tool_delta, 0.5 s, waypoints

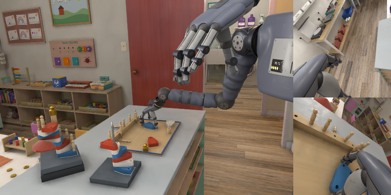R -11 514 1271, 0 100 0, -79 0 61, 84, tips 15 -2 125, 24 96 125, 6 97 125, -9 40 58, -22 41 52. L 109 75 426, 0 100 0, 95 0 32, 96, tips 15 12 123, 21 -106 124, 4 -106 125, -13 -107 122, -28 -104 102. Base. Camera 541, -1 26 96, 100 5 0

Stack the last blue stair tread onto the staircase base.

R498501474500500485503t500500500i500500500m500500500r500500507l500499507 L500500500 B500500500
